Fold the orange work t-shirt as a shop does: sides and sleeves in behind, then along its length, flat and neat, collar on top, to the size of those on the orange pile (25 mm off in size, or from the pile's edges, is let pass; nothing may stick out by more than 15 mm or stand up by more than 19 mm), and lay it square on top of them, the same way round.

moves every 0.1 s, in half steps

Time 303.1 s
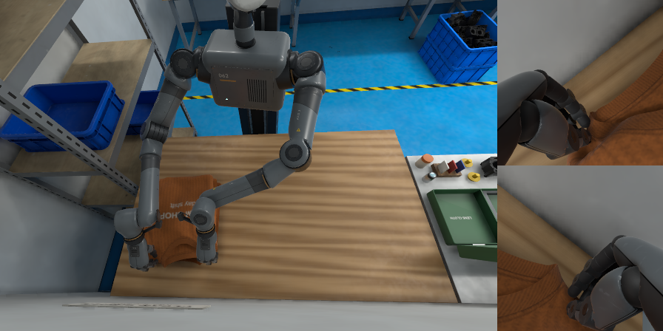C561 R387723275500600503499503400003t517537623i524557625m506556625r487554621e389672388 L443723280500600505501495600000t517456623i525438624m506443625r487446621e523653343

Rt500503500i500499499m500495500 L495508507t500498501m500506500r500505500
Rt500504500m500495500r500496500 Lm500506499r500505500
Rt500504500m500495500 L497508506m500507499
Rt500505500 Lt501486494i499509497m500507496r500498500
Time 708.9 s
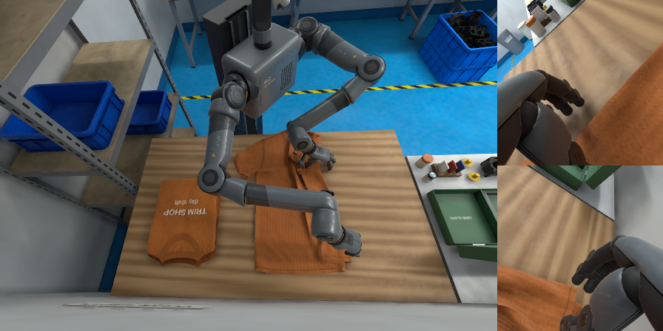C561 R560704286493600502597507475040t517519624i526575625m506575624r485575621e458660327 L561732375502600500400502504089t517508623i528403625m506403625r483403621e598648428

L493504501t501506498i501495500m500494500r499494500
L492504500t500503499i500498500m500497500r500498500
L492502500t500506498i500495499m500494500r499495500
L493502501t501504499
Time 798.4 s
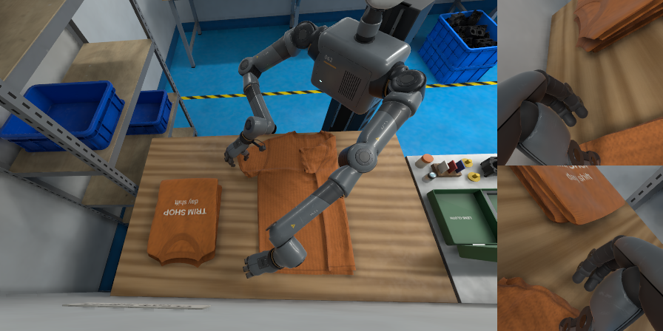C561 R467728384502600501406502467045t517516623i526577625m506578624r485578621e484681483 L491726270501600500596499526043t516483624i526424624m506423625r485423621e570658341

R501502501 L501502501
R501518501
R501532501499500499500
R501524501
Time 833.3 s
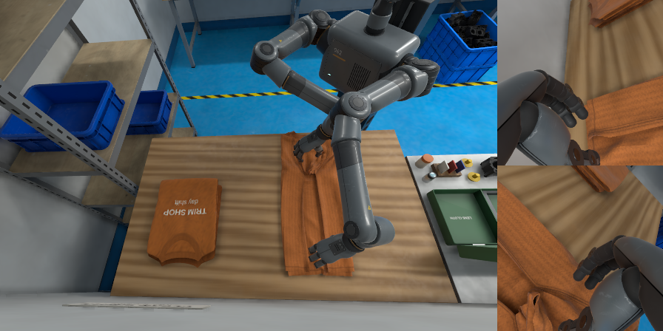C561 R545710374517599502402517492053t516512624i527581625m506582625r484582621e500634438 L544703279503600501593497537040t517482623i526425624m506425624r485425621e562632368

R493534495
R497538500i500501500e502514496
R500542500499500499500e503516494
R500542500e505516493
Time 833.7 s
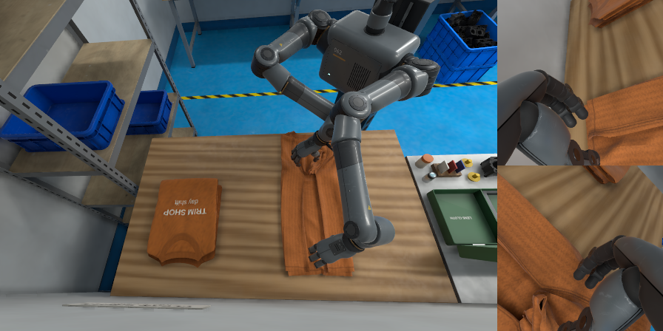C561 R544718374518598501402518494056t516511624i527583625m506582625r484583621e501638437 L544703279503600501593497537040t517482623i526425624m506425624r485425621e562632368

R501536501e504518496 Le500502500
R506526500
R519516497
R529508493
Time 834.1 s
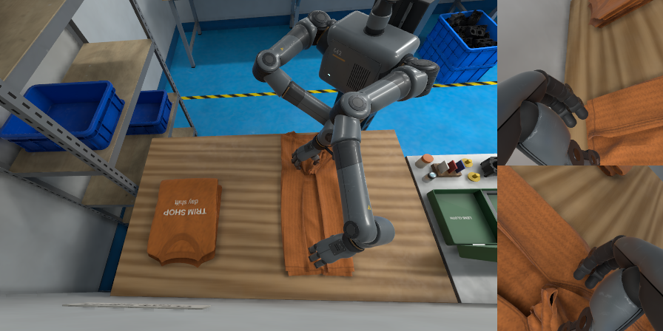C561 R546724373518598501402518494056t516511624i527583625m506582625r484583621e503642435 L544703279503600501593497537040t517482623i526425624m506425624r485425621e562632368

R533504492
R533502492
R533500492
R532500490
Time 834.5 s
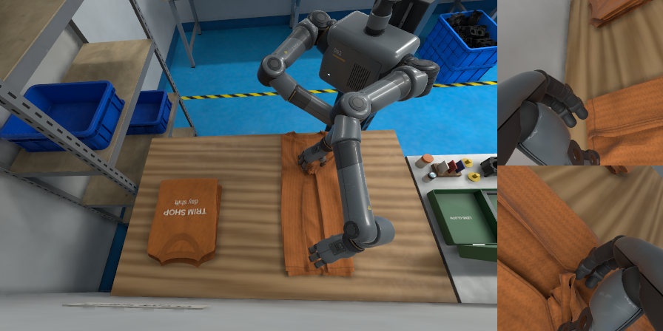C561 R553725371518598501402518494056t516511624i527583625m506582625r484583621e507644431 L544703279503600501593497537040t517482623i526425624m506425624r485425621e562632368

R530502491
R529504493
R527506491
R527508491
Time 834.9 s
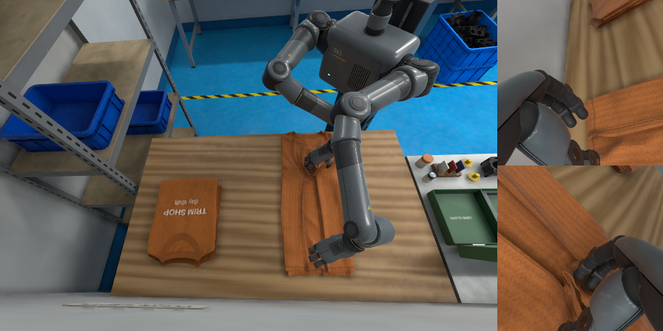C561 R558726369518598501402518494056t516511624i527583625m506582625r484583621e512646428 L544703279503600501593497537040t517482623i526425624m506425624r485425621e562632368

R526508493
R526506495
R524506497e520500487
R521506497
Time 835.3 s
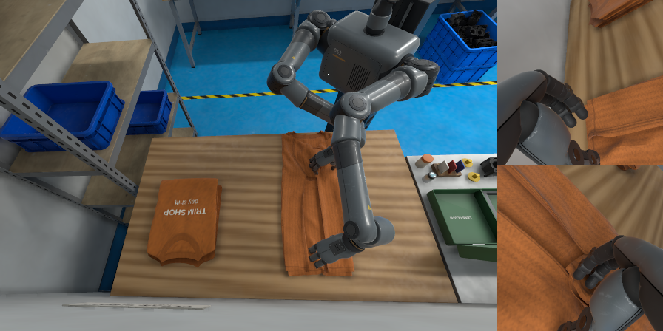C561 R565727368518598501402518494056t516511624i527583625m506583625r484583621e516647425 L544703279503600501593497537040t517482623i526425624m506425624r485425621e562632368

R516506496
R510500496
R504486499
R501472501
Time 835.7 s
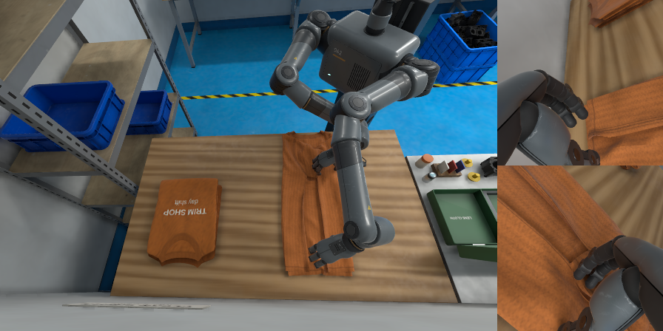C561 R567727367518598501402518494056t516511624i527583625m506583625r484583621e518647424 L544703279503600501593497537040t517482623i526425624m506425624r485425621e562632368

R500458500
R497446503500496503500t501501500i500499500m500499500r500499500
R494440511500488508500
R484438518500480511500r500497500
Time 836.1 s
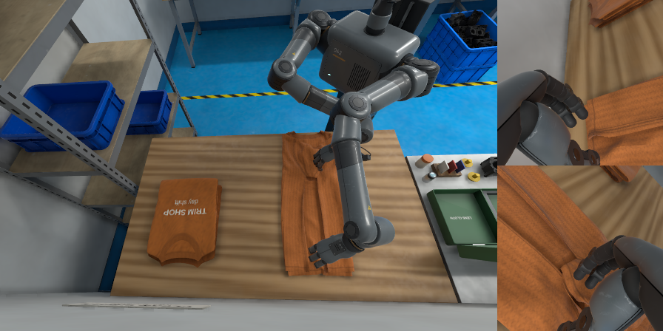C561 R566716368515599501402515490055t517511624i527582625m506582625r484582621e516641425 L544703279503600501593497537040t517482623i526425624m506425624r485425621e562632368

R472444529500478511500t500506500i500497500m500498500r500498500
R462452535498476510500t500501500i500499500m500499500e460444531
R471470527498482507500t500506499i500496499m500497499e473446524
R487490512t500499500i500499500m500499500
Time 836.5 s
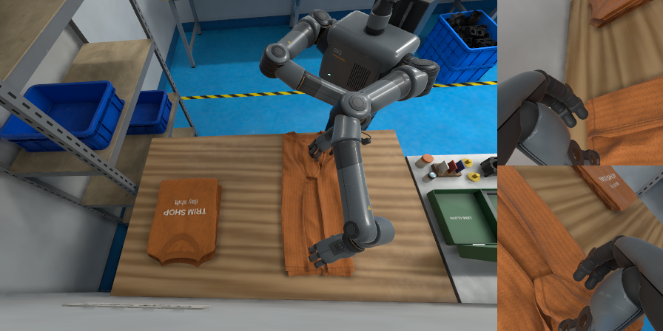C561 R560706375508600501404508474049t517514624i527580625m506580625r484580621e509631430 L544703279503600501593497537040t517482623i526425624m506425624r485425621e562632367

hold
hold
Rt500499500
hold
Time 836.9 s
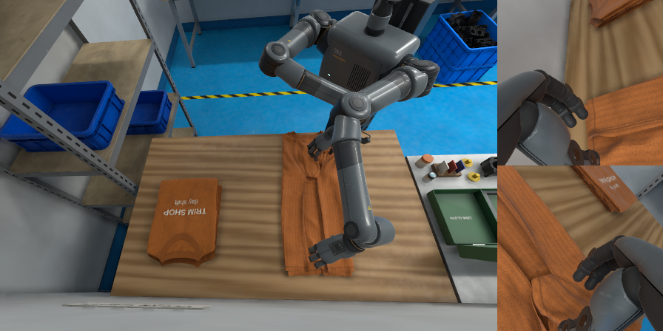C561 R559706375507600502404508473050t517514624i527580625m506580625r484580621e509630430 L544703279503600501593497537040t517482623i526425624m506425624r485425621e562632368

hold
hold
hold
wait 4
R501498499
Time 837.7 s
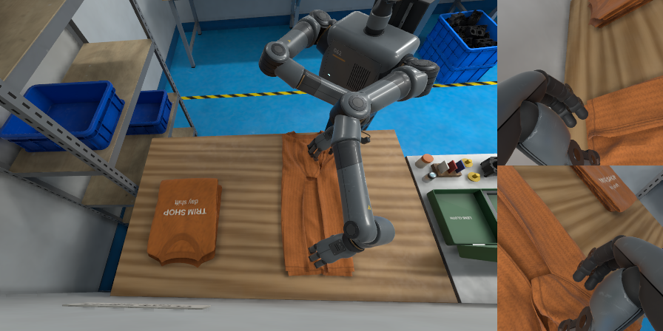C561 R559706375507600502404508473050t517513624i527580625m506580625r484580621e509630430 L544703279503600501593497537040t517482623i526425624m506425624r485425621e562632368

hold
hold
hold
L500498500
L499492499
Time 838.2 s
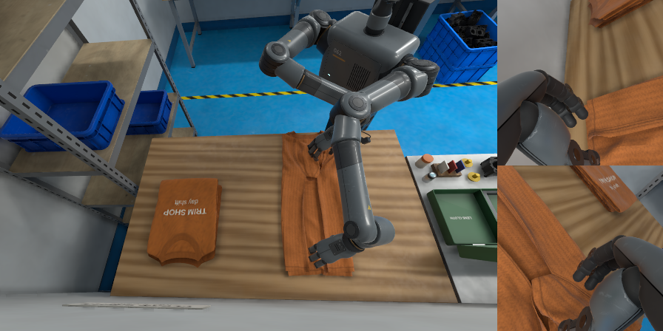C561 R560706375507600502404508473050t517513624i527580625m506580625r484580621e509630430 L544703279503600501593497537040t517482623i526425624m506425624r485425621e562632368

L494482497503500500500
L492474494
L490466493506502500500e506500492
L490458493507500499500e505506490
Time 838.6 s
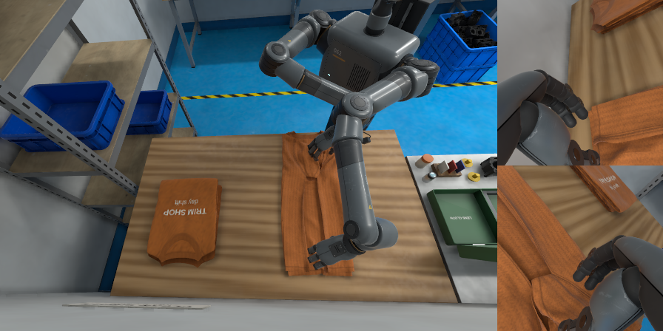C561 R560706375507600502404508473050t517513624i527580625m506580625r484580621e509630430 L543696278503600505593495536040t517482623i526425624m506425624r485425621e563632366

L493456490507498499500e506506489
L496454487508498500500e512500481
L502452487511496500500e515504478
R500500500 L508452488513492499500e515506475
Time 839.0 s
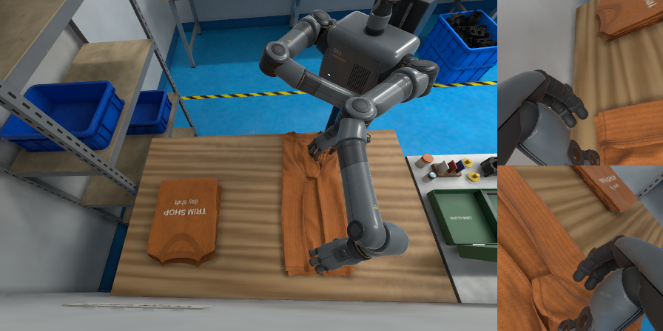C561 R560706375507600502404508473050t517513624i527580625m506580625r484580621e509630430 L542685275504599512592492538040t517482623i526425624m506425624r485425621e565632363

L515458486513490496500e517514474
L523462484513490496500e521516467
L535470479510488496500e524522470
L547476471506486497500e525524469
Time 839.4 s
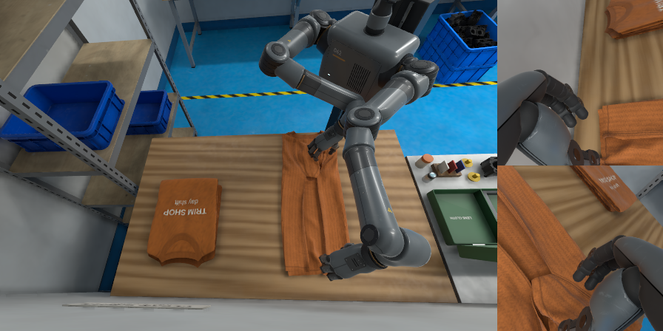C561 R560706375507600502404508473050t517513624i527580625m506580625r484580621e509630430 L549678272506598521588485545040t517482623i526425624m506425624r485425621e570636356

L552480465503486500500e530530467
Re500500500 L557480464500488500500e534534466
L558484469499490499500e537538466
L554486473497494497500e538540471
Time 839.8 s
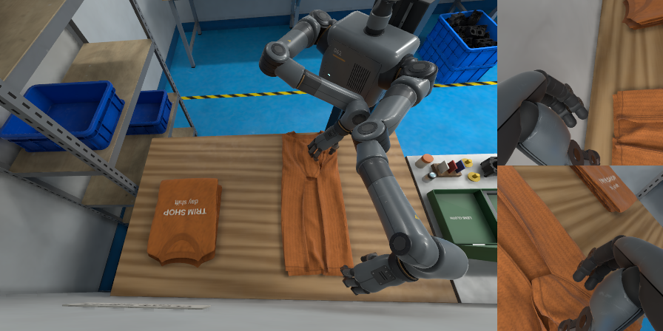C561 R560706374507600502404508473050t517513624i527580625m506580625r484580621e509630430 L560674265505598521584484552040t517482623i526425624m506425624r485425621e577643349

L549490479500496494500e544542471
L544496489502500490500e545542472
L540504496502504487500e546542474
L534512501503508486500e549544479
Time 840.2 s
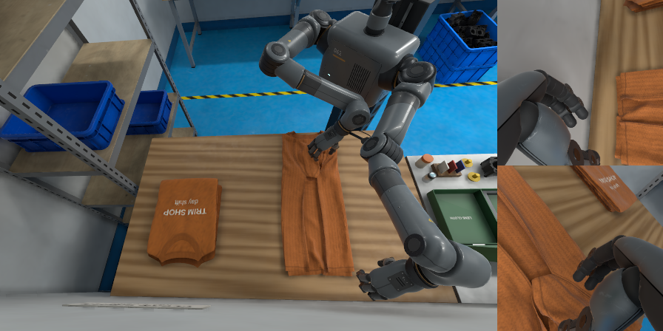C561 R560706375507600502404508473050t517513624i527580625m506580625r484580621e509630430 L571674262514597522583477551040t517482623i526425624m506425624r485425621e587652343

L528518504501512486500e555548480
L517512501492516488500e554548485
L497490497481512491500e553544490
L471460494469496493500e544534492
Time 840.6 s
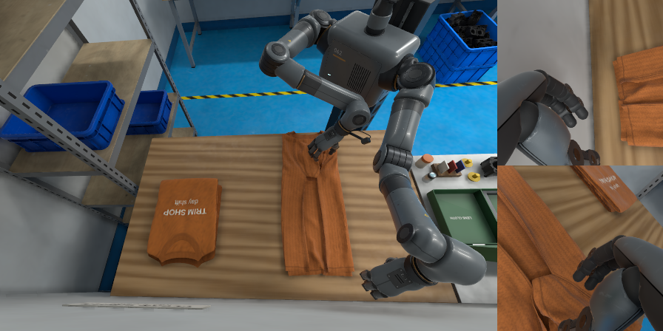C561 R560706374507600502404508473050t517513624i527580625m506580625r484580621e509630430 L574675261524596514584473546040t517482623i526425624m506425624r485425621e598662340

L441432500462476497500e534522493
L416420512460464507500e523514495
L400424530461464514500e516512499
L389440548465472521500e518512499
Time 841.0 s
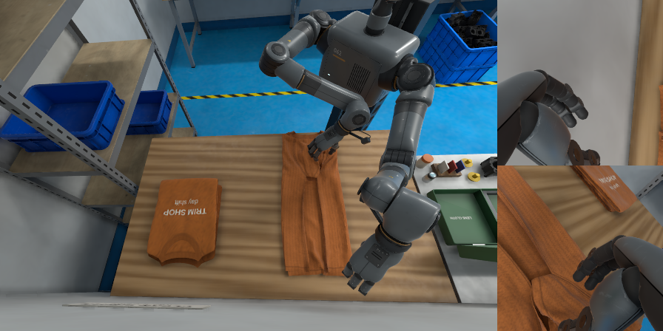C561 R560706375507600502404508473050t517513624i527580625m506580625r484580621e509630430 L554657264520597487570495572040t517482623i526425624m506425624r485425621e604666339

L381462566471480527500e520512498
L379484584478488529500e523512498
L382506600485496530500e523512498
L393524614492504529500e530512497
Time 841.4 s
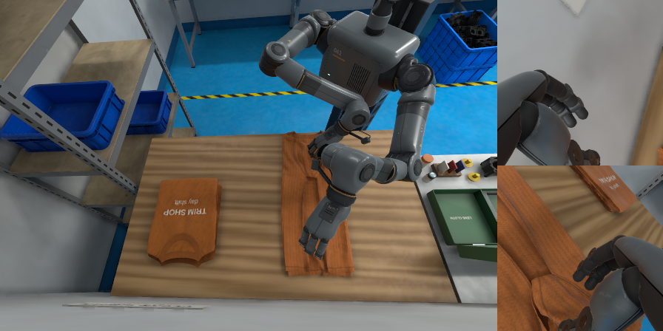C561 R560706375507600502404508473050t517513624i527580625m506580625r484580621e509630430 L530654280504596473563519576040t517482623i526425624m506425624r485425621e609668338

L421538621499512525500e544506492
L463542610505518517500e560498488
L497544598508520509500e571490486
L519546586511522503500e576484488
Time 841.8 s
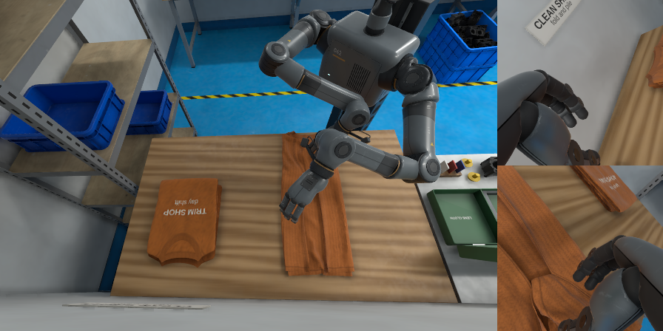C561 R560706375507600502404508473050t517513624i527580625m506580625r484580621e509630430 L520665306488596475570526567040t517482623i526425624m506425624r485425621e621668336

L529548582513520496500e573480490
L535550579514518492500e563476494
L536550575513518491500e557478497
L538548571513516491500e552476498
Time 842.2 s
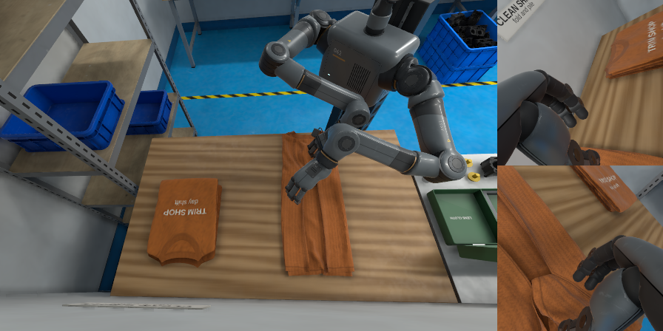C561 R560706375507600502404508473050t517513624i527580625m506580625r484580621e509630430 L527677324491599486580516558040t517482623i526425624m506425624r485425621e635664335

L538544565515512489500e545476499
L536540560515510489500e538476500
L533536551513508491500e530482503
L528530542510506493500e522488504
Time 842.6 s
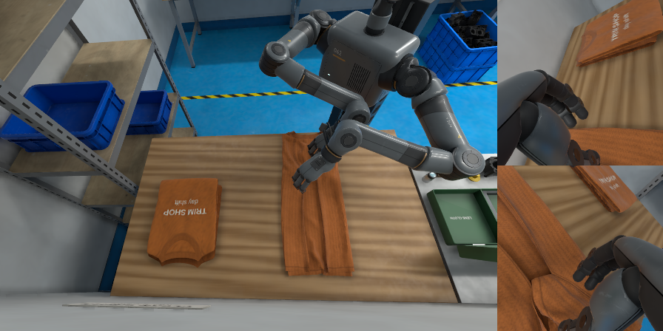C561 R560706375507600502404508473050t517513624i527580625m506580625r484580621e509630430 L535686337497600496584504554040t517482623i526425624m506425624r485425621e644659335

L521522532507504493500e520490501
L516516523506504495500e511490500
L509508513
L504502504501500499500
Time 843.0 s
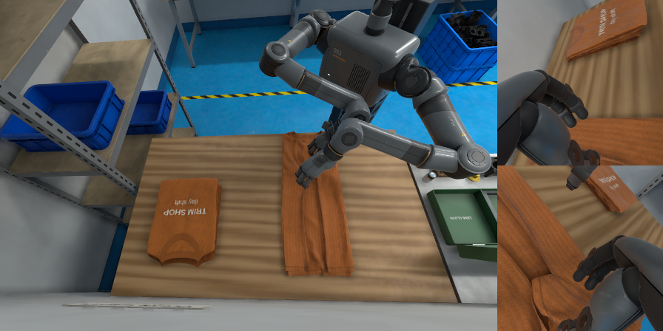C561 R560706375507600502404508473050t517513624i527580625m506580625r484580621e509630430 L538689342500600500585500552040t517482623i526425624m506425624r485425621e647657335

hold
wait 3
L500500500
L501502499
hold
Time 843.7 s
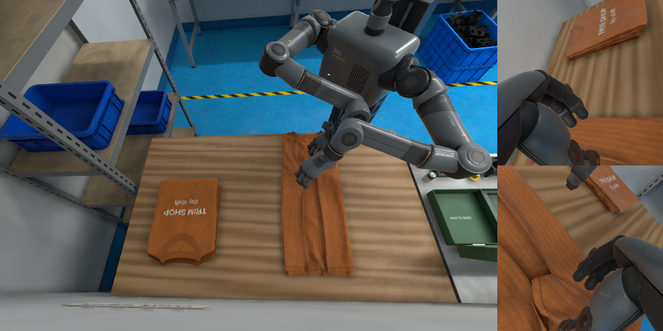C561 R560706375507600502404508473050t517513624i527580625m506580625r484580621e509630430 L538689342500600500585500552040t517482623i526425624m506425624r485425621e647657335

hold
hold
R484494512500498500500
R465488524500496503500
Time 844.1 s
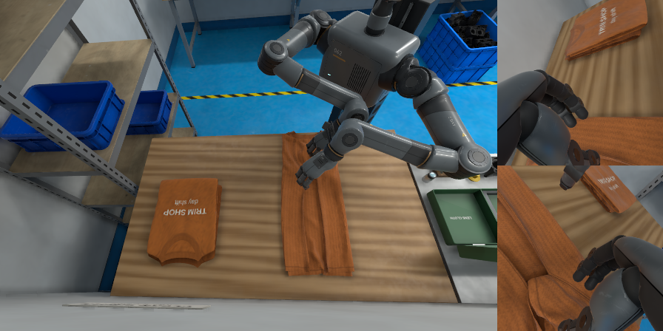C561 R558705375507600502404507473050t517513624i527580625m506580625r484580621e508630431 L538689341500600500585500552040t517482623i526425624m506425624r485425621e647657335

R452486533500494503500
R445484534500494503500
R438484536500494503500
R432484535500494503500
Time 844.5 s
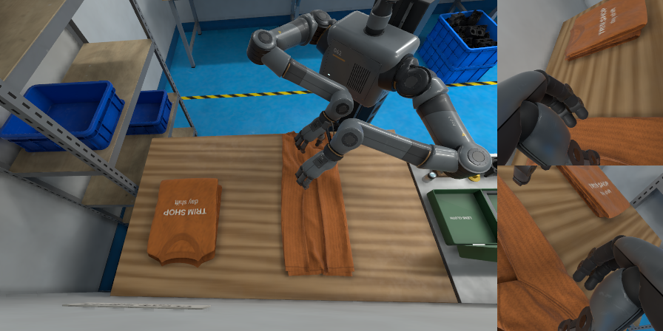C561 R544701384505600502405505468050t517513624i527580625m506580625r484580621e498626442 L538689342500600500585500552040t517482623i526425624m506425624r485425621e647657335

R424484532500492503500e459474573
R417484530500492503500e461470582
R414482527500492503500
R410484526500492503500
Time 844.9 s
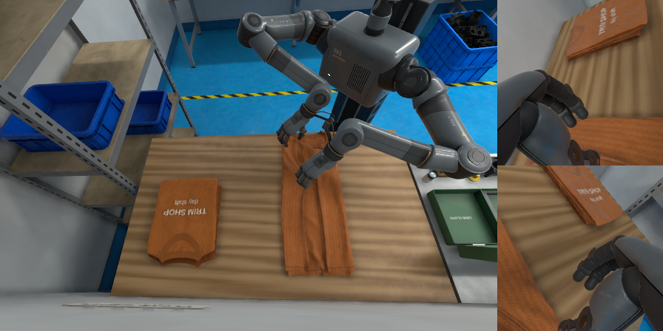C561 R526698390503600501408503462050t517513624i527580625m506580625r484580621e489621460 L538689342500600500585500552040t517482623i526425624m506425624r485425621e647657335

R408488524500492500500
R407490523500492500500
R411492522499492501500
R413494523500492503500e495492578
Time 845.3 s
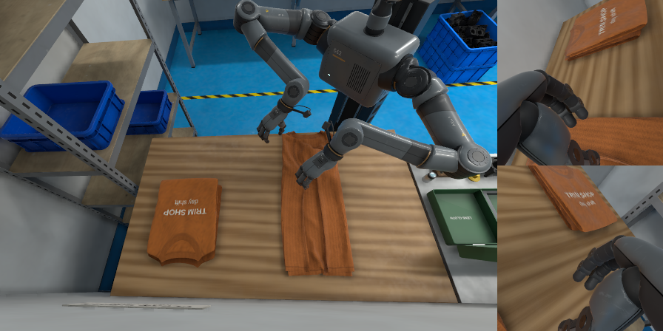C561 R505696395502600501410502456050t517513624i527580625m506580625r484580621e485620480 L538689342500600500585500552040t517482623i526425624m506425624r485425621e647657335

R417494519500492503500e500492568
R420494516499492501500e503496562
R427496515500492500500
R434498514500494500500
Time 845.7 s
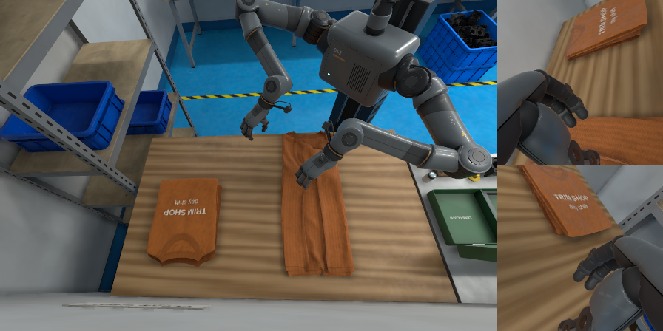C561 R488694399501600501413501450050t517513624i527580625m506580625r484580621e485619494 L538689342500600500585500552040t517482623i526425624m506425624r485425621e647657335

R443500512499494501500
R454500509
R473498506499498501500
hold
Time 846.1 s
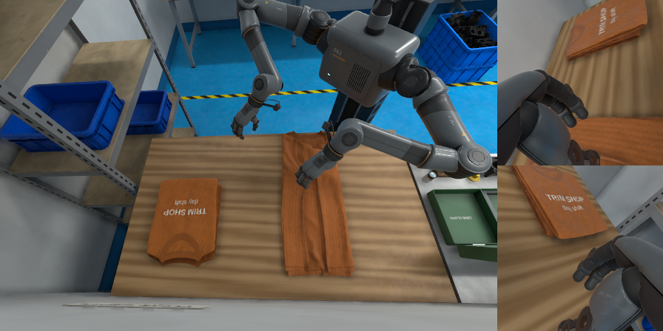C561 R480694401500600500415500448050t517513624i527580625m506580625r484580621e486619500 L538689342500600500585500552040t517482623i526425624m506425624r485425621e647657335

R500500500
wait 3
B500500502
B500500510
B500500521
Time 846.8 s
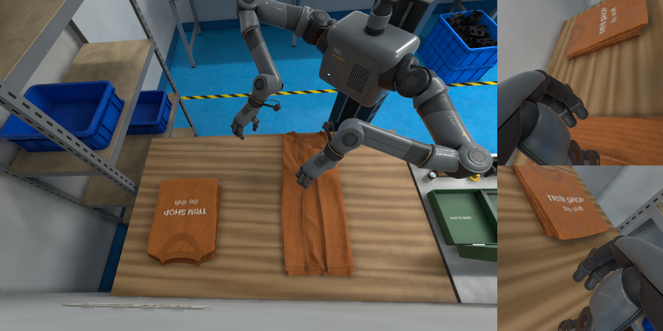C561 R481694400500600500415500447050t517513624i527580625m506580625r484580621e486619499 L539689341500600500585500553040t517482623i526425624m506425624r485425621e648657336

L501500499 B500500534
R503498497 L503500497 B500500543
L503500497 B500500552
R501500499 B500500559
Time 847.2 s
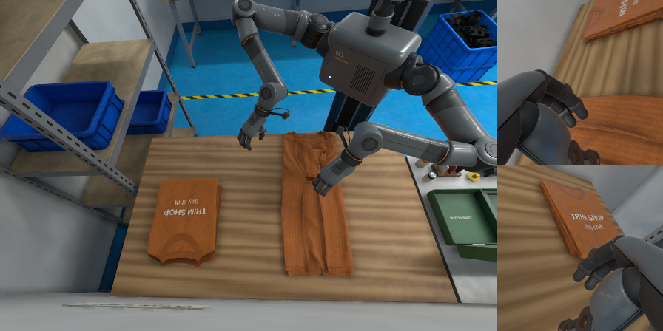C561 R487694387500600500421500439050t517513624i527580625m506580625r484580621e482619484 L551689334500600500579500561040t517482623i526425624m506425624r485425621e663657342

R501500499 B500500566
L503500500 B500500572
R501500499501498501500 B500500576
B500500578
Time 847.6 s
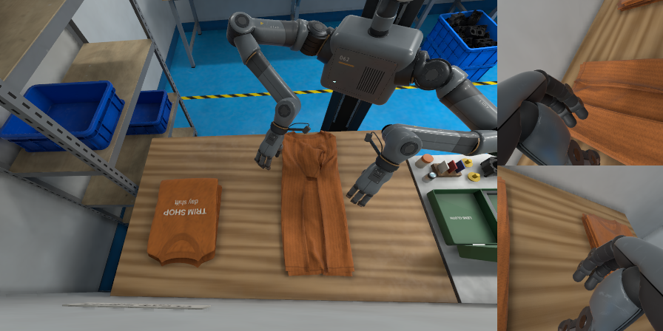C561 R508694361500600500438500422050t517513624i527580625m506580625r484580621e480619456 L582689325500600500563500578040t517482623i526425624m506425624r485425621e687657356

R500498500500500500500 B500500580
B500500579
B500500576
B500500572
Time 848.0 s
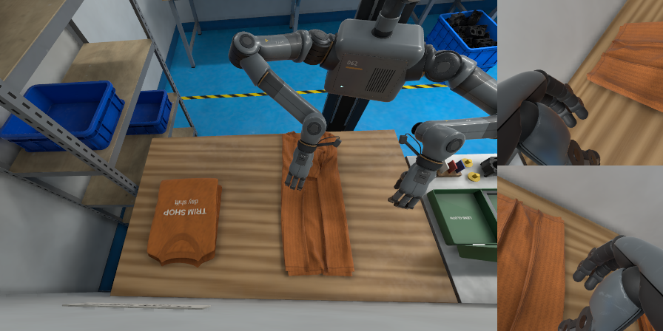C561 R534694340500600500458500409050t517513624i527580625m506580625r484580621e484619426 L615689323500600500542500591040t517482623i526425624m506425624r485425621e709657378

B500500568
B500500561
R499500501 B500500553
L497498500 B500500544
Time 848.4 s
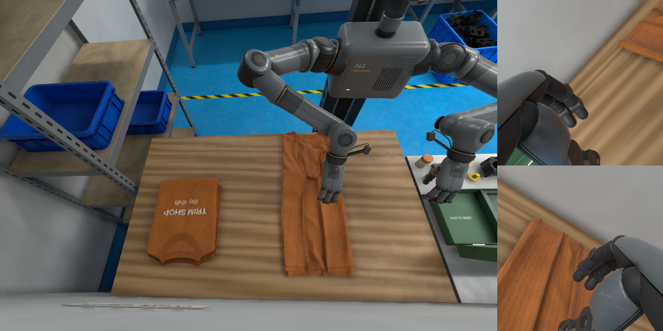C561 R556694329500600500474500403050t517513624i527580625m506580625r484580621e493619403 L638689326500600500526500597040t517482623i526425624m506425624r485425621e723657399

B500500534
L497500500 B500500523
R496500501 B500500513
L497500500 B498500503
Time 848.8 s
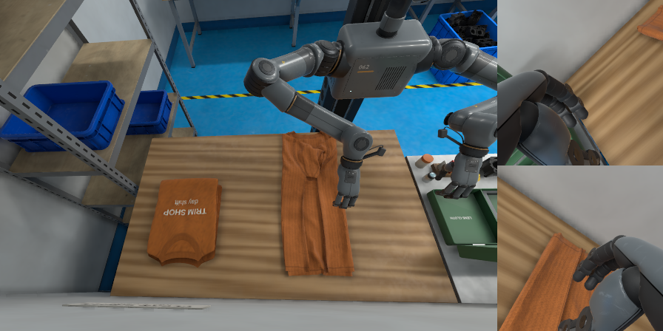C561 R569694325500600500484500401050t517513624i527580625m506580625r484580621e497619394 L651689330500600500517500599040t517482623i526425624m506425624r485425621e727657408

B490500499
B478500498
B467500499
B457500499
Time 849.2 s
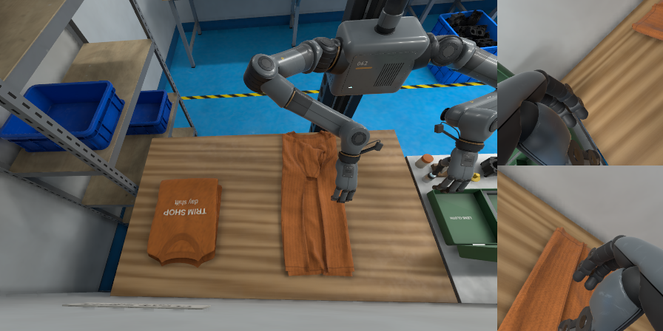C561 R568695333500600501484501401050t517513624i527580625m506580625r484580621e497619403 L650690337500600500517500599040t517482623i526425624m506425624r485425621e727657416

B448500500
B442500500
B438500500
B436500500
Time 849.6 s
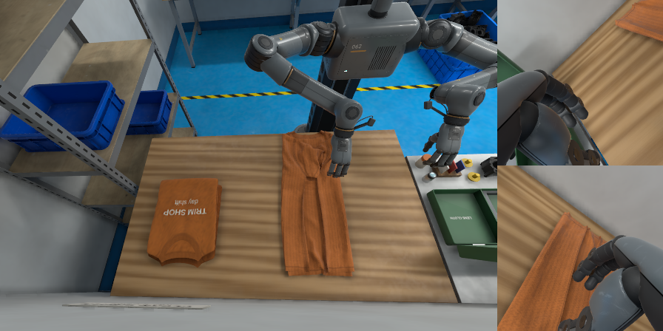C561 R568694358500600500484500401050t517513624i527580625m506580625r484580621e497619428 L651689363500600500517500599040t517482623i526425624m506425624r485425621e727657441

B437500500
B440500499
B444500499
B451500499
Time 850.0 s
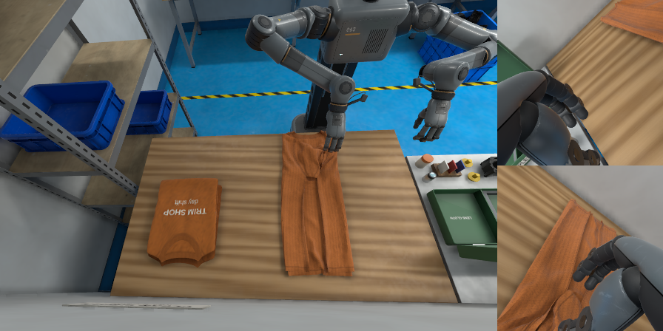C561 R568694382500600500484500401050t517513624i527580625m506580625r484580621e498619455 L651689387500600500517500599040t517482623i526425624m506425624r485425621e727657467

B461500500
B472500500
B483500500
hold
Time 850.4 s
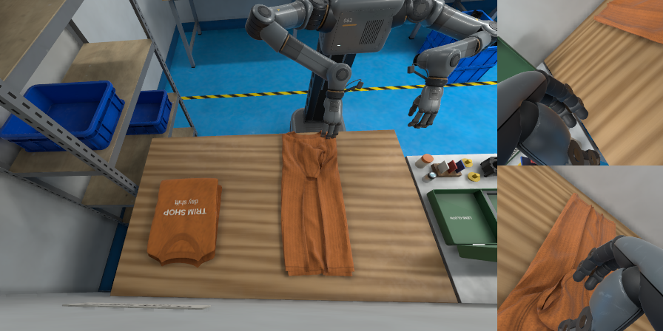C561 R569694399500600500483500401050t517513624i527580625m506580625r484580621e498619469 L651689403500600500517500599040t517482623i526425624m506425624r485425621e728657481

hold
R506514503500498500500t500501500i500499500m500498500r500499500 B500500500
R512524513500496500500t500505500i500497500r500496500
R517528522500494500500t501518498i499490499m500495499
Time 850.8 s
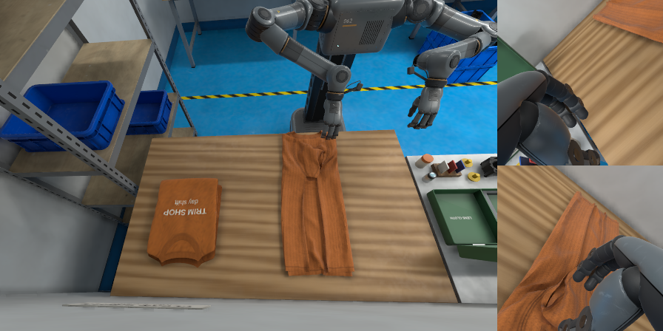C561 R570697400500600500485500401048t517515624i526579625m506579625r485579621e498621468 L651690403500600500517500599040t517482623i526425624m506425624r485425621e728657481

R522532524500492500500t500504500i500496500m500495500r500496500
R520540522500492500500t500505499i500496499m500496499r500496500
R519540521500492500500t500509498i499493499m500494499r500496500
R518534519501492499500t500499500i500500501m500499500
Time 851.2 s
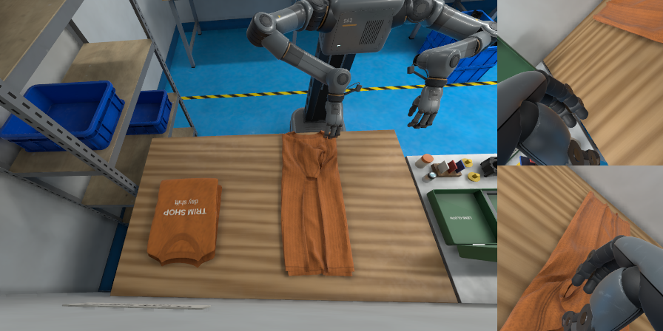C561 R573704404499600500490500401033t517523623i526572624m506574624r485575621e499625466 L651689403500600500517500599040t517482623i526425624m506425624r485425621e728657481

R515524516500494497500t500504500i500498500m500498500
R508514509t500493502i500503501m500501501
R503504503500498500500
Ri500502500
